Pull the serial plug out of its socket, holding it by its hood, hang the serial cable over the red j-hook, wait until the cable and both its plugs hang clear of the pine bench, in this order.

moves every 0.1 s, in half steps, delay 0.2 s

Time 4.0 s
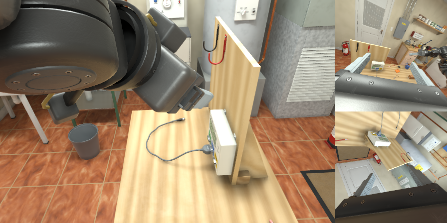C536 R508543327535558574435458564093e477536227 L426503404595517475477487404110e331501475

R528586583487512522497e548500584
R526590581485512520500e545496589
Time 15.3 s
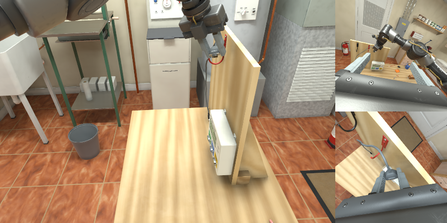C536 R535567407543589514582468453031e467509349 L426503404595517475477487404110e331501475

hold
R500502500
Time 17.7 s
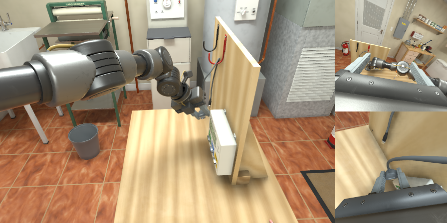C536 R531632420557579522582448475031e463554355 L426503404595517475477487404110e331501475

hold
hold
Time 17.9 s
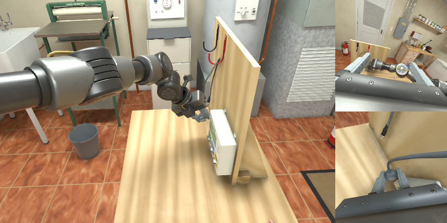C536 R531634420557579523582448475031e462555355 L426503404595517475477487404110e331501475

hold
hold
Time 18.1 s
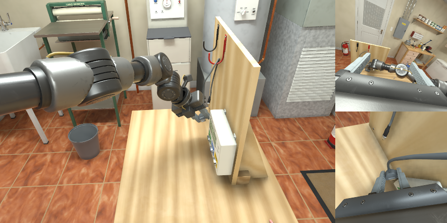C536 R531634420557579523582448475031e462555355 L426503404595517475477487404110e331502475

R500502498
R502502498
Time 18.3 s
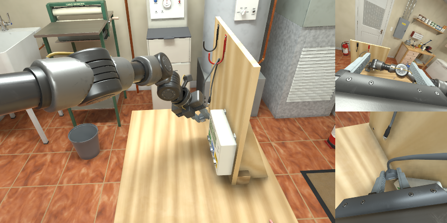C536 R531634420557579523582448475031e462555355 L426503404595517475477487404110e331502475

hold
hold
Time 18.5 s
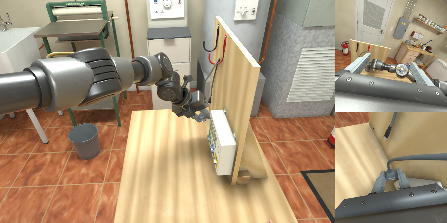C536 R531634420557579523582448475031e462555355 L426503404595517475477487404110e331502475

hold
R498500500500500500517
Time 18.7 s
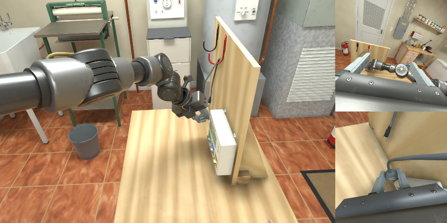C536 R531634420557579523582448475031e462555355 L426503404595517475477487404110e331502475

hold
R500500500
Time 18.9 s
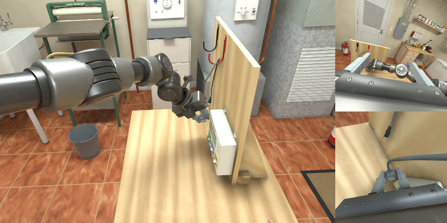C536 R531634420557579523582448475031e462555355 L426503404595517475477487404110e331502475

hold
hold
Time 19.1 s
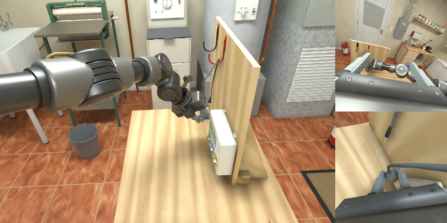C536 R531634420557579523582448475047e462555355 L426503404595517475477487404110e331502475

hold
R494494497
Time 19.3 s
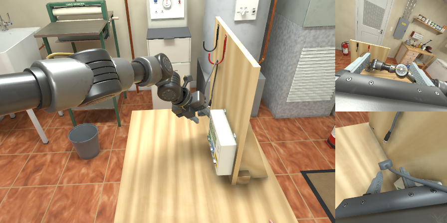C536 R531634420557579523582448475048e462556356 L426503404595517475477487404110e331502475

R483486494
R470472490498500500505e546452467
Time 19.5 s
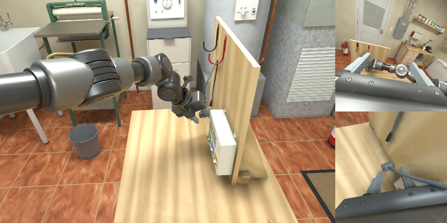C536 R531634420557579523582448475048e462555355 L426503404595517475477487404110e331502475

R456460486498498500500e551446463
R440452478494492499518e549438463
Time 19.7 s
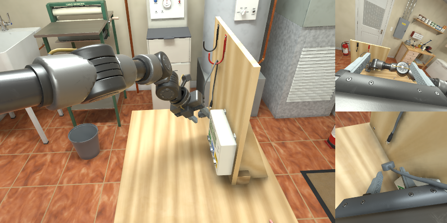C536 R528632419557579522582448475048e467550352 L426503404595517475477487404110e331502475

R427452472488482498500
R425458466484476498511
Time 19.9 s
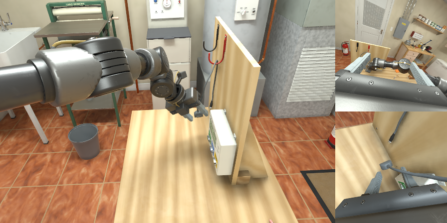C536 R523628418557579522582447478066e472545348 L426503404595517475477487404110e331501475

R429462466482474501500
R441472470484478500505
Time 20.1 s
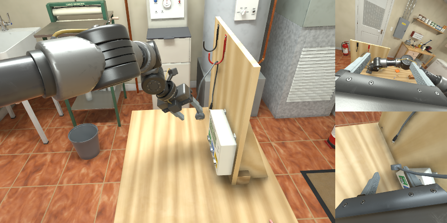C536 R515623415556580523583445487077e475538345 L426503404595517475477487404110e330502475

R456480478486484500500
R474490487490490499500
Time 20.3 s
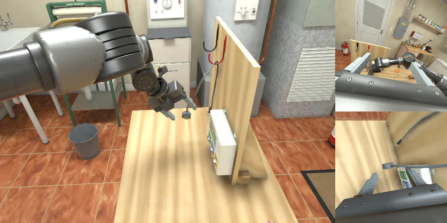C536 R509620412554581523583445497082e477534342 L426503404595517475477487404110e330502475

hold
R496500499
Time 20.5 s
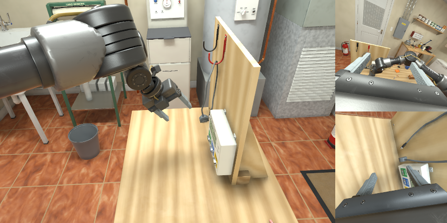C536 R506619410554581522583445502082e477532342 L426503404595517475477487404110e330502475

hold
hold
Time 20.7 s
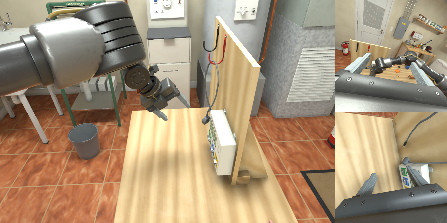C536 R506619410554582522583445503082e477532342 L426503404595517475477487404110e330502475

hold
hold
